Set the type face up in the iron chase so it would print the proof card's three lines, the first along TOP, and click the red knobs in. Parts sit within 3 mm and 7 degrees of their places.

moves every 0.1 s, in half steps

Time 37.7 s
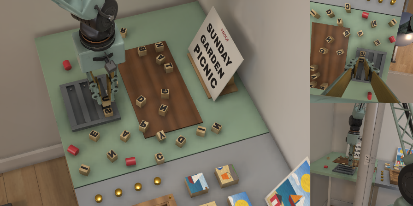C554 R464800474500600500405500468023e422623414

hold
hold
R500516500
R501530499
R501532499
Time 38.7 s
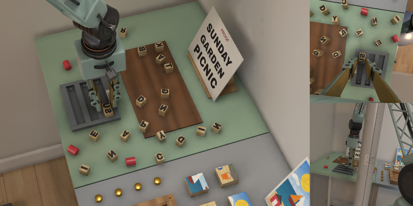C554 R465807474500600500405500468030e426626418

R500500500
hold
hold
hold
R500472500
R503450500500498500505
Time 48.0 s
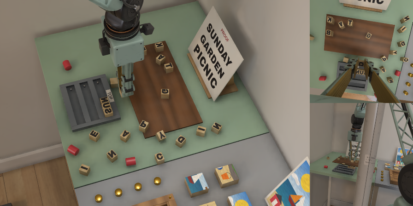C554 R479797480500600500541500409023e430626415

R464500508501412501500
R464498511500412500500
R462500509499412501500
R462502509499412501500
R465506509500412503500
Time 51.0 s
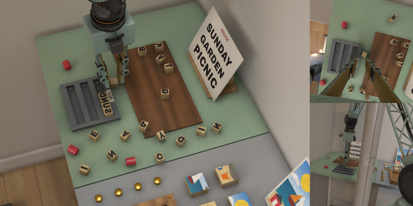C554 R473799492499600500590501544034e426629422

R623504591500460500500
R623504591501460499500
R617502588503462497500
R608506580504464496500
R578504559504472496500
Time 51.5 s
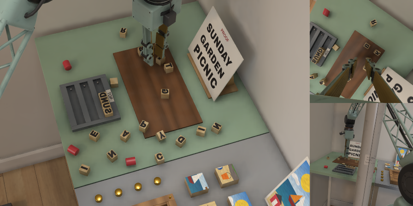C554 R503799514498600498569503572034e443649436

R549506538504482496500
R522504517
R509500505
R501500499504500496500
R500500500
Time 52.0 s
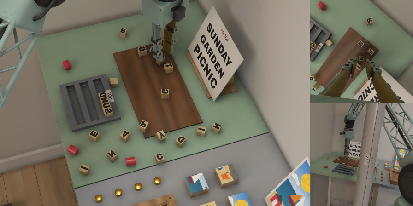C554 R507800518499600500565501576034e447654438

hold
hold
hold
R500520500
R500538500
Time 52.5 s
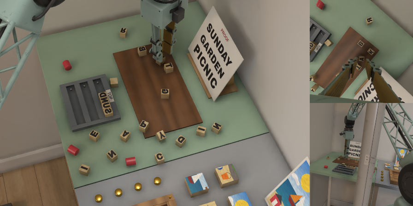C554 R507802518500600500566500576034e446654438

R500540500500498500500
R500522500500498500478
R500510500
hold
hold
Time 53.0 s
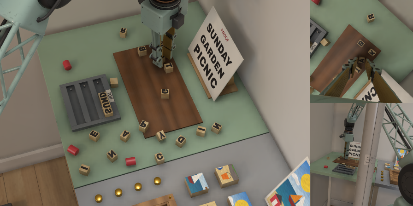C554 R507807518500600500565500576034e448656440

hold
hold
hold
hold
hold
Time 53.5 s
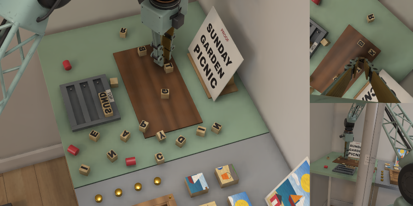C554 R507807518500600500565500576023e448656440

hold
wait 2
R500472500
R499448499500502500500
R493450496500514500500
R487476494499530501500
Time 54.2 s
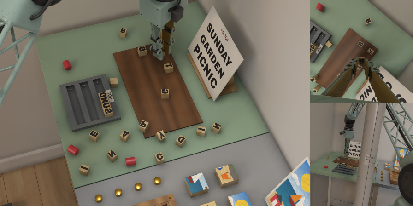C554 R506799517500600500570500571023e446652437

R477486487499552501500
R468484479500572500500
R463488478500580500500
R462496477499582501500
R462500479497582503500
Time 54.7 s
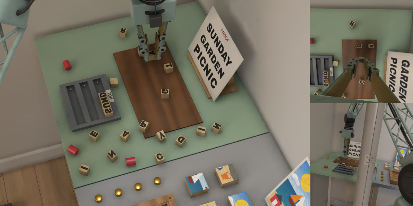C554 R498797512500600501599500512023e440645434

R463498478499582501500
R463500478499582501500
R463500478499582501500
R463498478499582501500
R462500477499582501500
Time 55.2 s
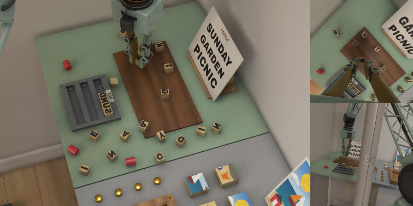C554 R488796506501600500580500440023e435639430

R463500478500580503500
R463500478500580503500
R463500478499582501500
R463500478499582501500
R463498478499582501500
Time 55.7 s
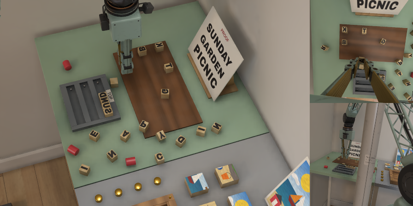C554 R478796500501600501517500401023e429634427

R465500476499582501500
R463500478499580501500
R463498478499580501500
R462500477499582501500
R463504478499582501500
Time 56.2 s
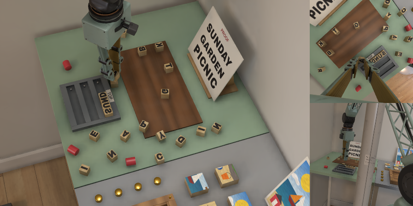C554 R468797494501600500445501417023e424629423

R463506478499580501500
R463512478500578503500
R466514481501574501500
R475514486500554500500
R484508491499534501500
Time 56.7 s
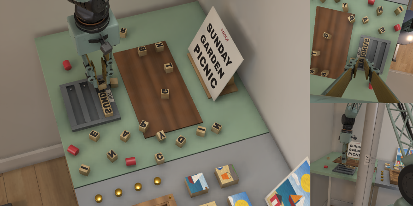C554 R460799489501600501407501464023e420626422

R494504495499516501500
hold
hold
hold
R500516500
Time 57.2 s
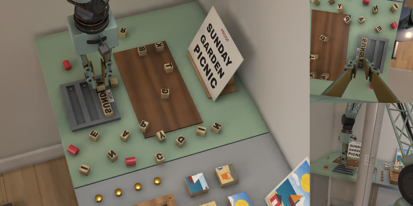C554 R460800489500600500405500468023e420626422

R501530499
R501532499
R500522497
R500514497
R501512499500500500510
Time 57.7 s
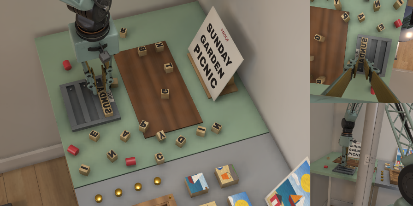C554 R460807488500600500405500468023e422629425

R500506500500500500506
hold
R500500500
hold
hold
hold
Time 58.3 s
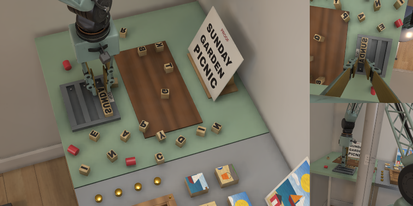C554 R460807488500600500405500468029e422630426

R500472500
R501448499500502500505
R512448489501510501500
R528472477502524504500
R553488456503542511500
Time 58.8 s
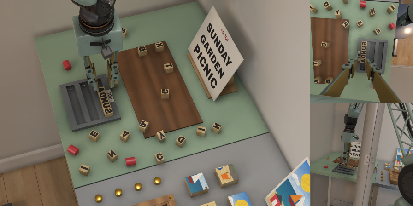C554 R464798485499600501402499480034e421625419

R572492438506558514500
R582500429506566514500
R581500430506566514500
R581500430505566512500
R581502430504566514500
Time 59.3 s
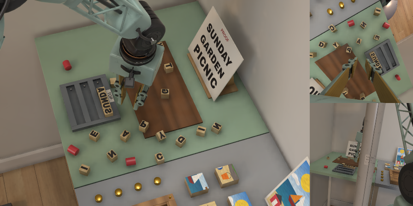C554 R485797467488599512409485538034e437625405

R578502430505566515500
R581504430506564514500
R577506432505564512500
R572512438503560511500
R553516453502544510500
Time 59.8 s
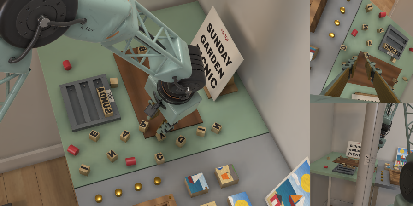C554 R504799451485596524443472577034e453627390

R534516468500526506500
R515512486499512501500
hold
hold
hold
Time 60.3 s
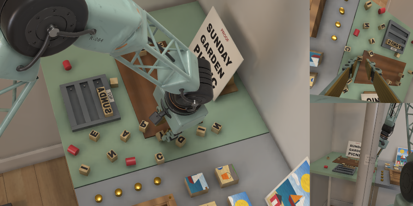C554 R508801447485595526454470584034e457628388

R501520501
R500536503499498499500
R500538503
R497522500500498500478
R500512497
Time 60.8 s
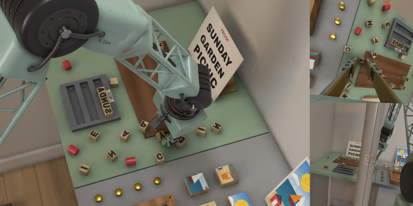C554 R508808447485595526453470583034e460632390

hold
R500498500
hold
hold
hold
hold
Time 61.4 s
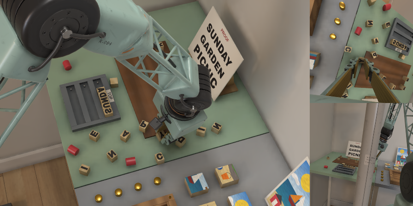C554 R508808447485595526453470583023e460632390

R500474500
R497448503501498499500
R485438514501488499500
R471452530503474497500
R444472554498456493500
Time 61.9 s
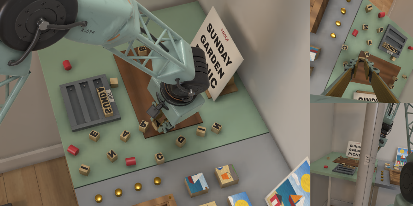C554 R504796451484596525442471576023e453626389

R423488574495440488500
R415500583492434482500
R417500581493434483500
R417498578495436485500
R418500577495436488500
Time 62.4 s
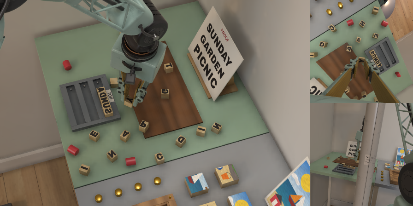C554 R482795472489599509406487530023e437625405

R416500576495436488500
R418502577495436488500
R419508575497438489500
R426516568497444489500
R445520550498458493500
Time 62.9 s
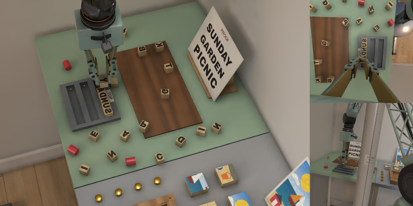C554 R461798491499600499403499476023e422626421

R465518530501474496500
R487512512
R496504502501498501500
hold
hold
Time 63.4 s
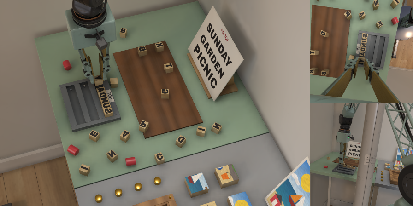C554 R458800494500600500405500468023e419628425

R501516499
R501530499
R501532499
R500522497
R500516497
